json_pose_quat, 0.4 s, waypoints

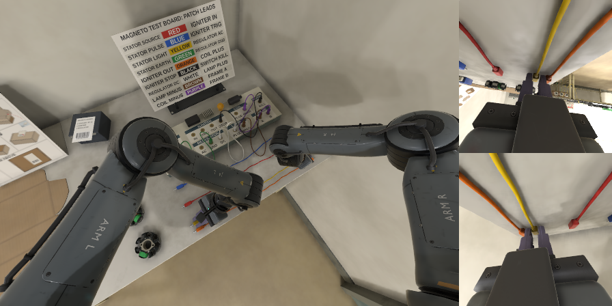R 504 -339 19, 29 -60 -74, 90 44 0, 15. L 269 106 20, -31 60 -74, -89 -46 0, 15. Base. Head -3 66. Camera 219 -3 736, 40 -2 -92, -5 -100 0
{"right": {"position": [0.504, -0.339, 0.019], "rotation": [0.304, 0.495, 0.791, -0.191], "gripper": 0.015}, "left": {"position": [0.269, 0.106, 0.020], "rotation": [0.189, -0.798, 0.483, 0.306], "gripper": 0.015}, "base": [0.000, 0.000, 0.000], "head": [-0.052, 1.159]}

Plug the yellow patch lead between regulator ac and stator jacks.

{"right": {"rotation": [0.304, 0.495, 0.792, -0.190], "gripper": 0.000}, "left": {"position": [0.269, 0.106, 0.019], "rotation": [0.188, -0.798, 0.484, 0.305], "gripper": 0.000}, "head": [-0.053, 1.159]}
